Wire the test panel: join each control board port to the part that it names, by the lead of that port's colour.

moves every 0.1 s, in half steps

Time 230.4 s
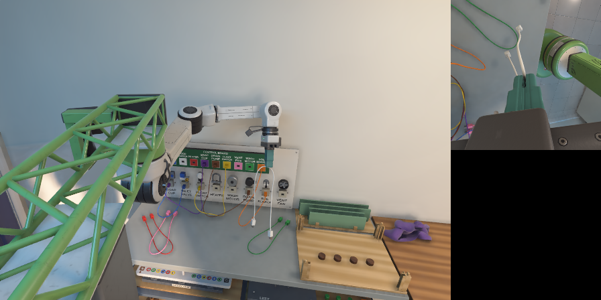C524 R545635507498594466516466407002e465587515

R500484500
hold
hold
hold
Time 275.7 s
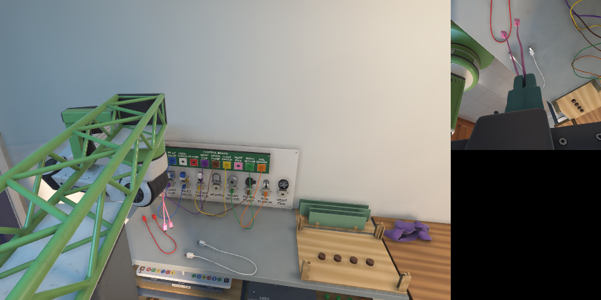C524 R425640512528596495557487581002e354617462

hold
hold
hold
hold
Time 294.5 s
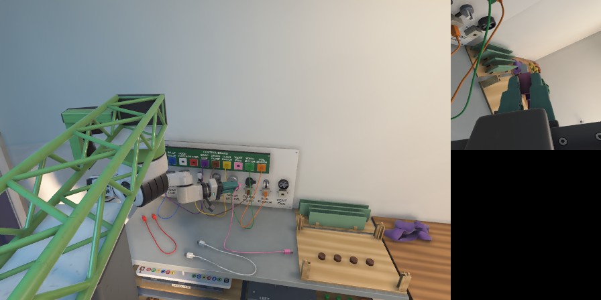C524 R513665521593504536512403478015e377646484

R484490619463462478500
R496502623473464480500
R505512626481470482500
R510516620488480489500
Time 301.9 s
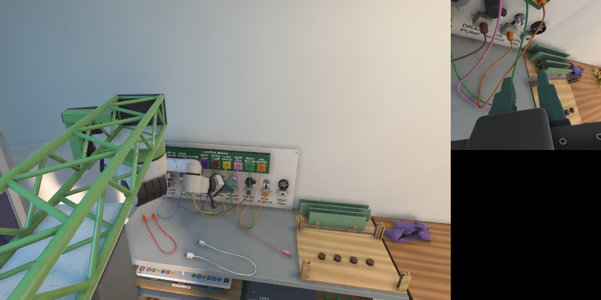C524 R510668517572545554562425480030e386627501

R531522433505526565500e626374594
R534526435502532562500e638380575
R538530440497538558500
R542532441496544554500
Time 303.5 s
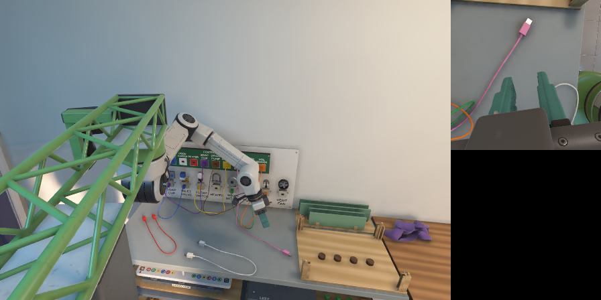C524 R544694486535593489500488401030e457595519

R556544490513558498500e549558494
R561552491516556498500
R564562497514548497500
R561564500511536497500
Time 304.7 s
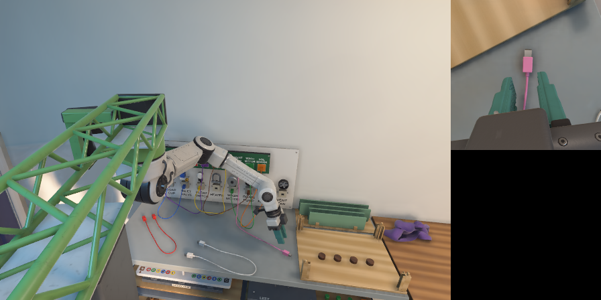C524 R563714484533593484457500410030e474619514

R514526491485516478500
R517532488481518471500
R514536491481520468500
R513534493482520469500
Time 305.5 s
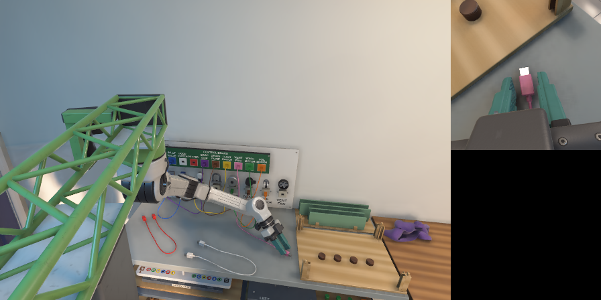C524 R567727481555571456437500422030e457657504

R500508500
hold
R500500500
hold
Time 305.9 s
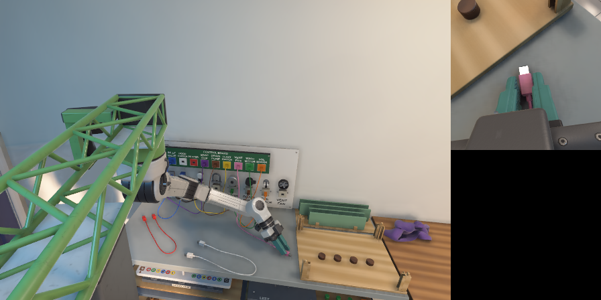C524 R567728481555571455437500422016e457658504

hold
hold
hold
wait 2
R500480497
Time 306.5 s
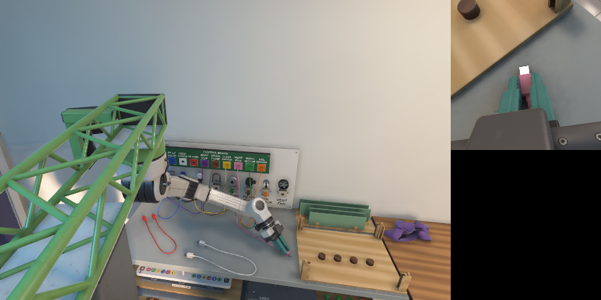C524 R567728481555571455437500422014e457658504

R501464496501498499500
R501460490506488500500
R501468484507478501500
R500478489507472507500e514424538
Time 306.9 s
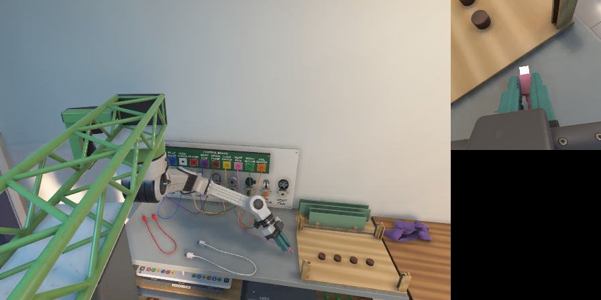C524 R567720479559573465446503416014e455651508

R498488496505472515500e539410534
R500490503502472518500e555400527
R500490506502470518500e563404515
R500488508500470517500e562408507
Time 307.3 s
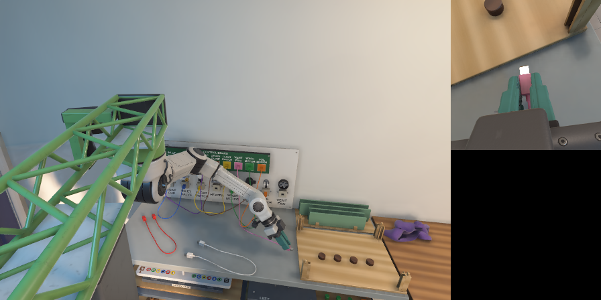C524 R567718480556580479465500406014e465631514

R499484513500468517500e558414500
R501476523502462518500e552420494
R502470532501456520500e539430493
R501466545500450517500
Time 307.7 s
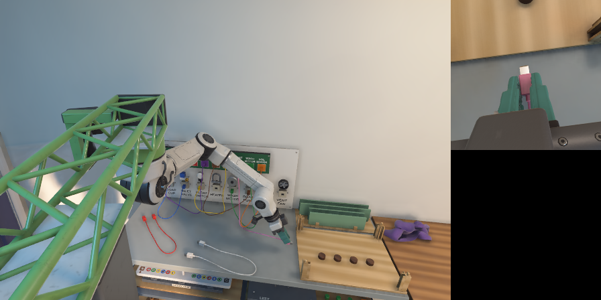C524 R567713485549587494493497400014e476614513

R500464558500446511500
R503464566502442504500
R505468571503440500500e508472497
R506472575503438494500e506478497
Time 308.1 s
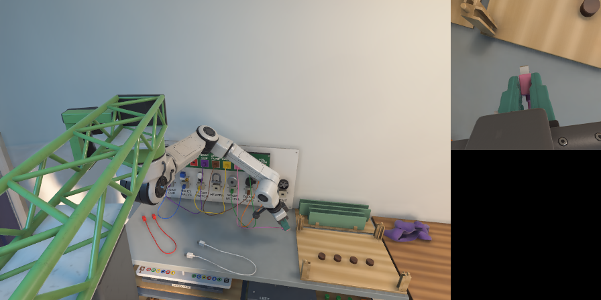C524 R568706499545588515534499406014e478607513

R508474576504438490500e507492498
R505484568505438489500e511504497
R504488556510436487500e521510492
R506492547512436487500e534514485
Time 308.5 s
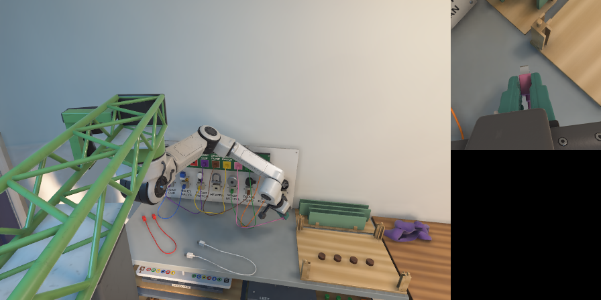C524 R569703513540583539572498431014e480606512

R504494542514436488500
R506494549518434490500
R506496563520434491500e560526463
R510500586518446495500
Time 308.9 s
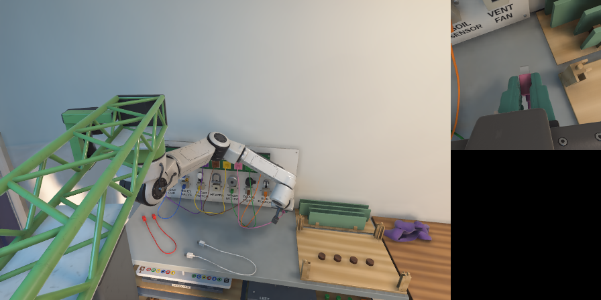C524 R570702523524575561594498466015e490611506

R514502607514462500500
R515506613507480501500e521534481
R514508601e511528488
R511506576e507522493
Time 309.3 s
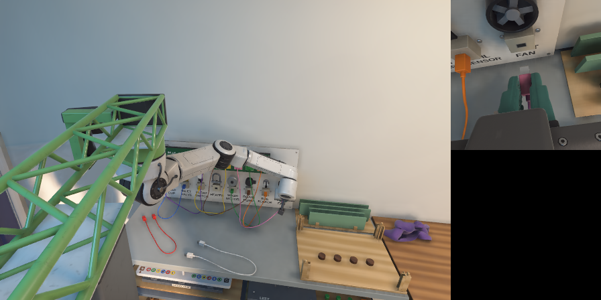C524 R574703548511571569599500484015e496618502

R507506548
R505502521
hold
R500498500
R500498500
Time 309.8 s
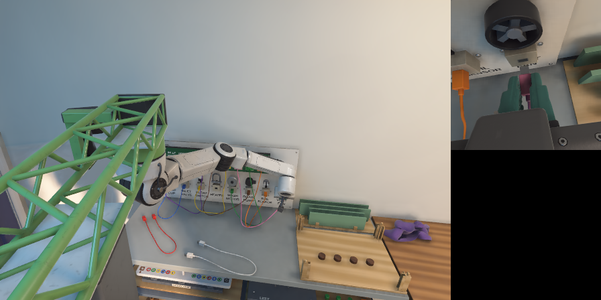C524 R574704552512571569599499483015e496620501

hold
R501500501501498501500
R502498504
R502498507
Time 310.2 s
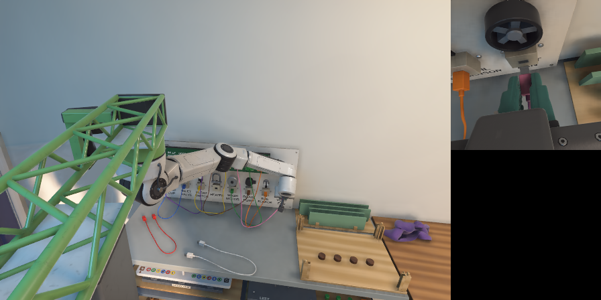C524 R575704553511571570599500484015e497621500

R502498510
R502500510
R502500510
R500500511
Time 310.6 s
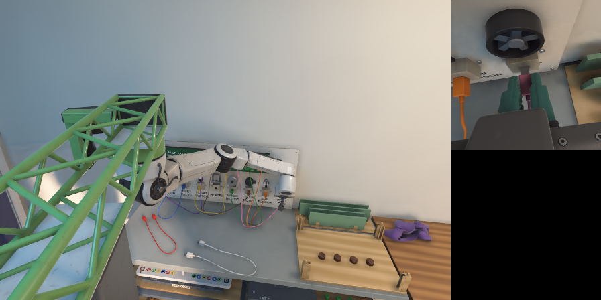C524 R575704555511571570599500484015e497622500

R502498513
R502498513
R503498514
R503498517
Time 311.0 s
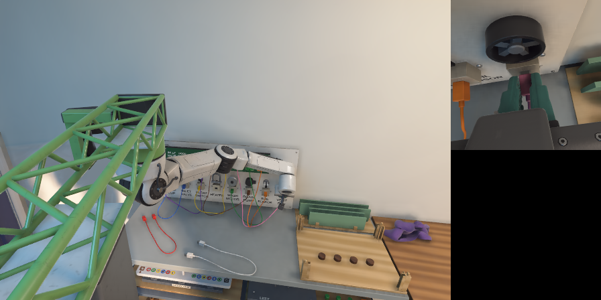C524 R575704556511571569599500484015e498622499

R503498520
R503498523
R503498523
R504498525
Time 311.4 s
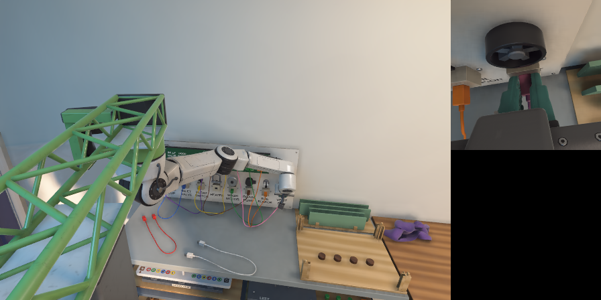C524 R575704557510572569599501484015e498623499

R504498528
R504498531
R501500501504500498500
hold
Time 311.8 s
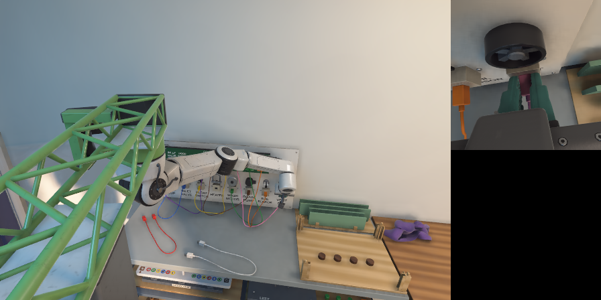C524 R575704557510572568599501484015e498623499

hold
R500498503
hold
hold
R499498501503500497500
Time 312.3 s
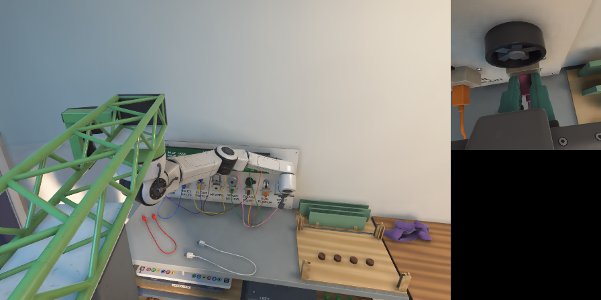C524 R575704557510572569599501484014e498623499

R500498500
hold
hold
R499496499503500500515
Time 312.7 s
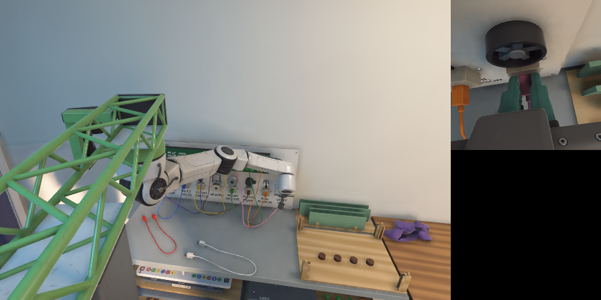C524 R575704557511571570599500484014e497623499

hold
hold
hold
hold
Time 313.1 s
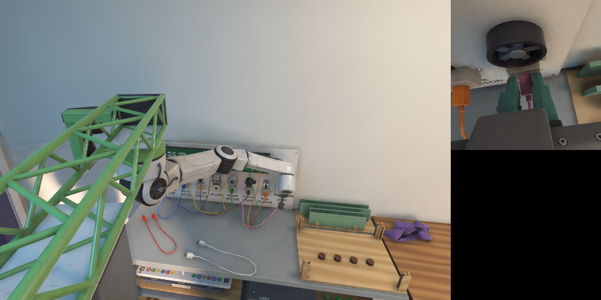C524 R575703557512570570599500484023e497623500

hold
hold
hold
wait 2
R498494484
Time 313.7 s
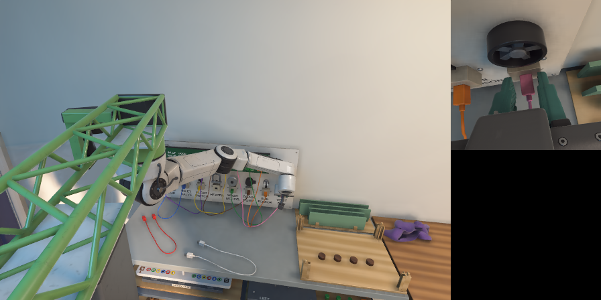C524 R575703557511570570599500484029e497623499

R496484466
R491470437
R483462410e485446519
R473458392e488438516
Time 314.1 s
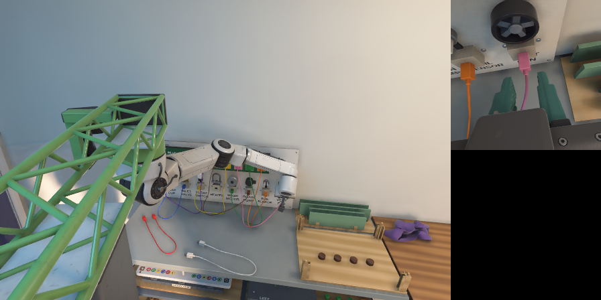C524 R573698545512570570599500484029e494615503

R464460384499500501500
R451466383497498503500
R440472386497494506500
R425478390495488511500
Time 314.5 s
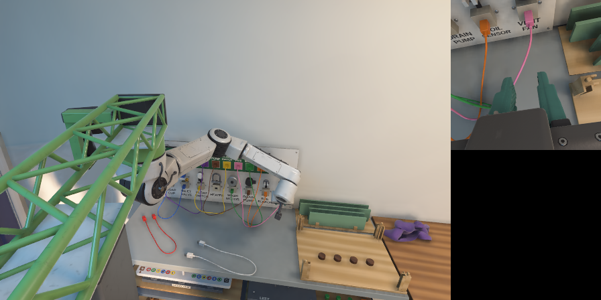C524 R565691523511571570599500484029e491607506

R409482398489482517500
R397486408484476523500
R387490418478470526500
R379494433472464523500
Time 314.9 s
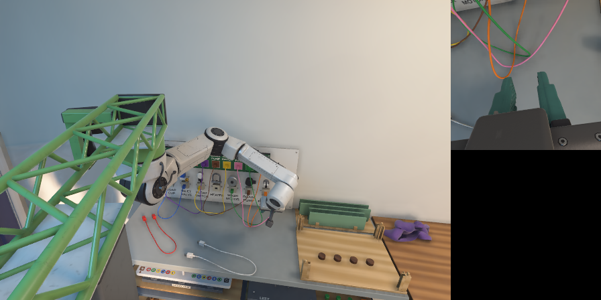C524 R543688501489578562599514500029e488607508

R373496446469462518500
R370500460466460509500
R370502471466460501500e398476544
R374504482464462494500e372468542
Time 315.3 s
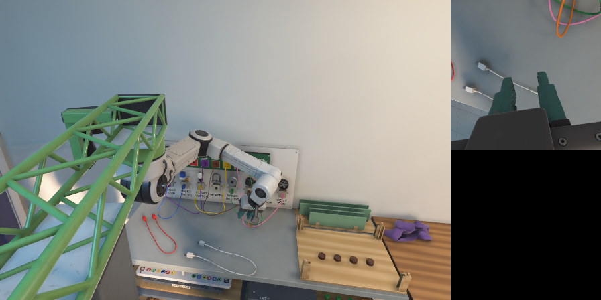C524 R516688492470588537595524521029e470609516

R377504491466462487500e340494536
R380508499466464481500e311522522
R384506506470468477500e295520502
R389508510472472474500e284518478
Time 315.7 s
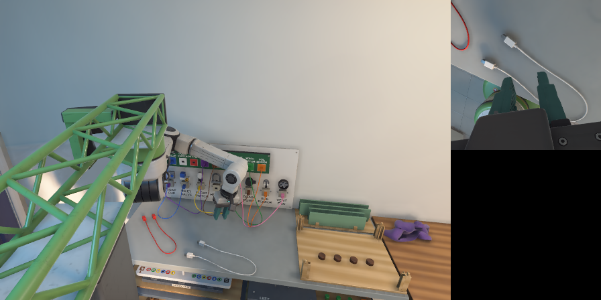C524 R491689492476597508590519539029e432610521

R389510513475474474500e288518451
R387510520479478472500e293512422
R388510526484482474500e308508401
R385514532491486478500
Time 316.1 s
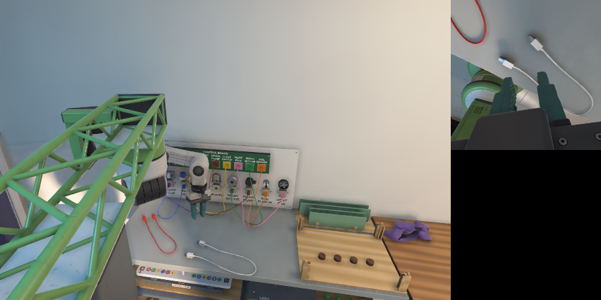C524 R467691496497599490585508552029e389612506

R385516537497488483500e355530374
R381518544504494490500e379554366
R380522552513498495500e410544377
R379526559521500506500e438510406
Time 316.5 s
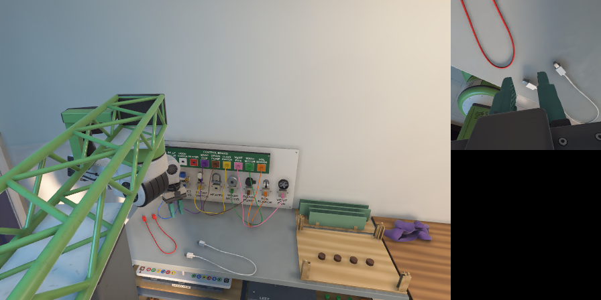C524 R442695505507599492583499556029e363621479

R380528566527502515500e458514422
R385534575530504520500e470516439
R389538580532506522500e482502461
R396542584530506523500
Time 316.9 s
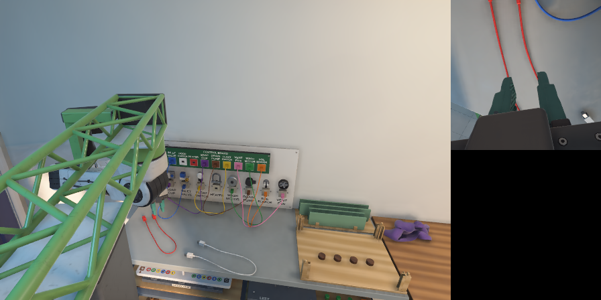C524 R418702520495599513585497553029e356622465

R402546586527504520500
R415550582522502515500
R428550573514502511500e507518507
R453544552507502507500
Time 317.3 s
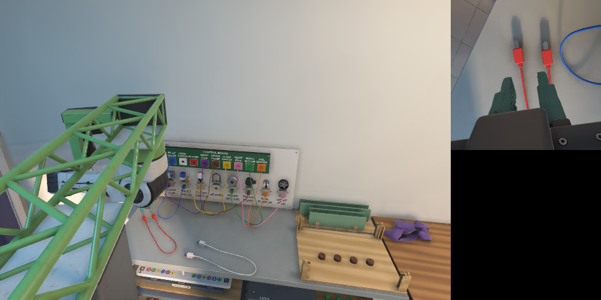C524 R399713536484595528586499551029e356625464

R475532532
R492516514
R500504506
hold
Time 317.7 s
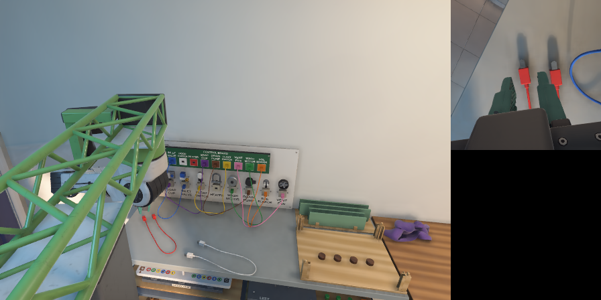C524 R396717541483594529586500550029e357627465

hold
hold
hold
R503508494509500505497
R504518490517500511500
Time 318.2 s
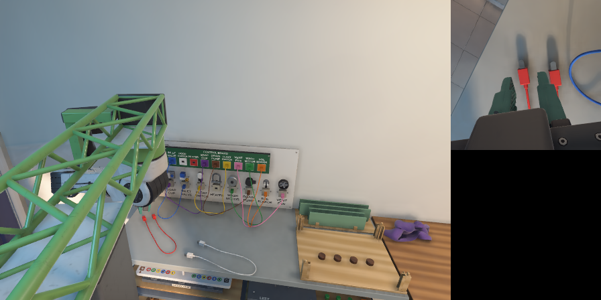C524 R396717541483594530586500550029e357628465

R510526490526500516500
R516528498535500522500
R526524511537500522500
R535516522534500519500e527556512
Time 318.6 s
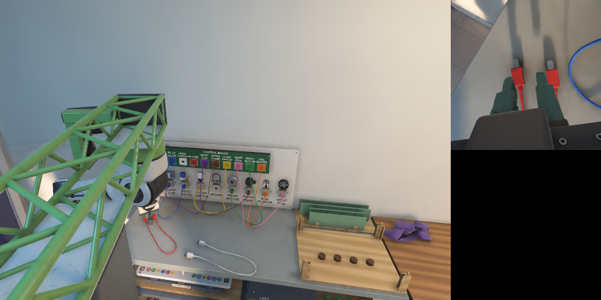C524 R399723540470581551586500550026e359638462

R537516524526500513500
R533518520517500511500
R522518512509500505500
R513524507501502501474
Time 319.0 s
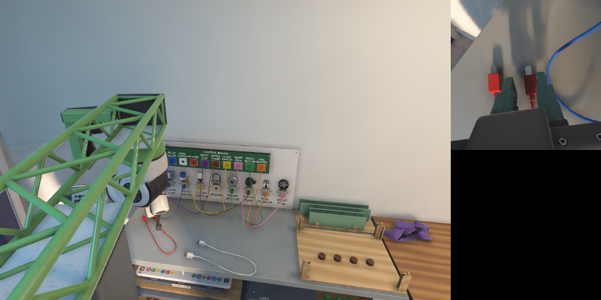C524 R405725544465570562586499550026e365647466

R502512504
R500502500
hold
hold
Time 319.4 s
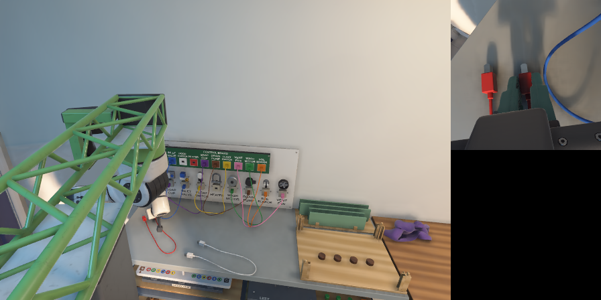C524 R406728545465570562587500550015e365648466

hold
hold
hold
R498482493
R500462483
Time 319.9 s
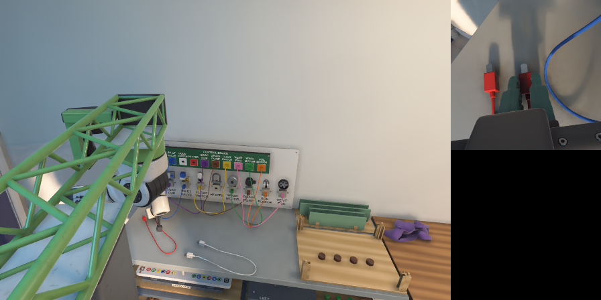C524 R406726544465570562587500550015e365647466

R509440459503508497500e468462473
R524426440505518491500e456448453
R542424435508532480500e450438434
R562426443510540469500e453430431
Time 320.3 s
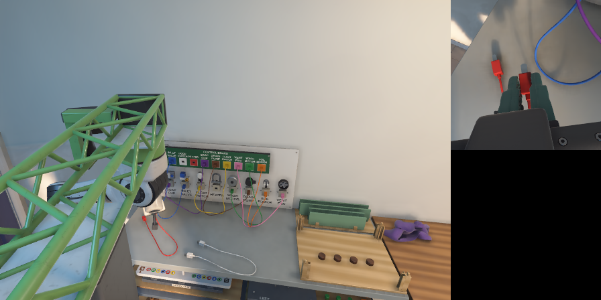C524 R412711532483570569593489535015e357637456

R579424457509540462500e462430444
R593418469503534456500e475434468
R597414487500522450500e487452488
R598410501498510446500e496472502
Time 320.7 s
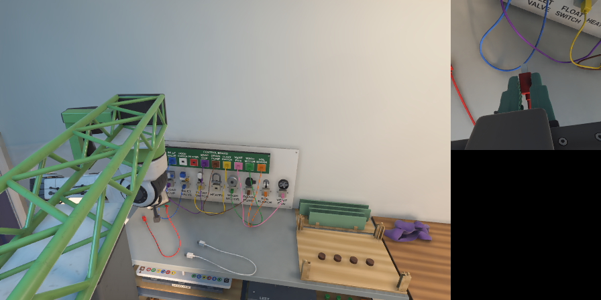C524 R431693527519568571589458516015e351624449

R597412517498502441500e500492508
R590414530500498439500
R576422542504498435500
R564430549505502433500
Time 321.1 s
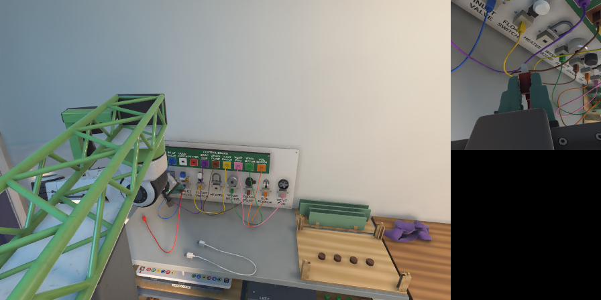C524 R449676533546553571562423516015e351627450

R548442554507506435500
R537454557511512439500
R524466559511516445500
R513476562511518450500
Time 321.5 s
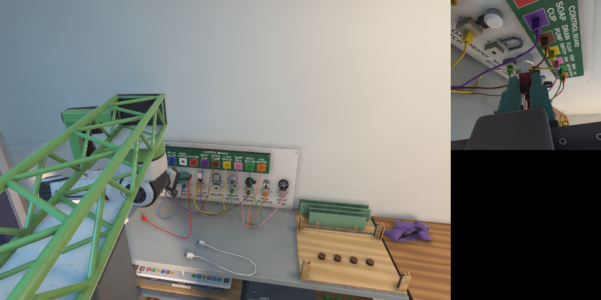C524 R456668543567527569530405508015e353629454

R505484571510520454500
R498492581509520459500e531486584
R494500591506514473500e539496584
R491508594505508486500e542498578
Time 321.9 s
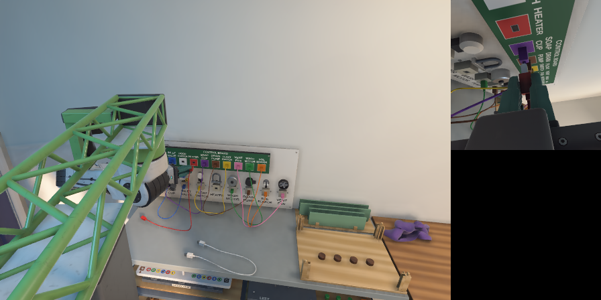C524 R455666563580501559502400500015e359625471

R497506576e536500558
R500506550
R502502521
R500500506
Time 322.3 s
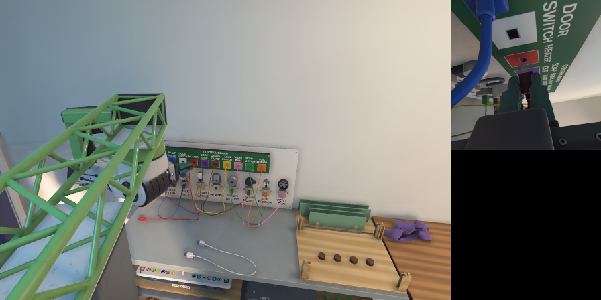C524 R455668572581500559500400499015e365625480

hold
hold
hold
hold
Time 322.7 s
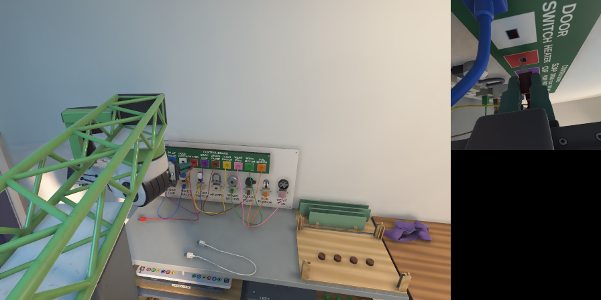C524 R455667572581500559500400499015e365625480

hold
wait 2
R501500501499500499500
R500500503
R500500506499500499500
